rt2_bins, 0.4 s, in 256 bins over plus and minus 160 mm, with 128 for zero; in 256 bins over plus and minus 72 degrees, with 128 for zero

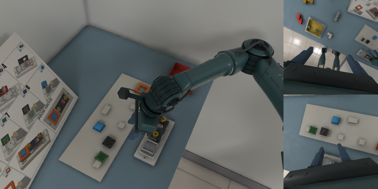R 478 -297 71, 38 9 -92, 22 -98 0, 44. L 507 89 328, 0 0 -100, 0 -100 0, 110. Base. Camera 393 62 739, 10 -59 -80, -98 -22 4

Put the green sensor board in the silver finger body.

0 157 157 122 133 106 181 154 128 128 128 128 128 128 0 128 128 128
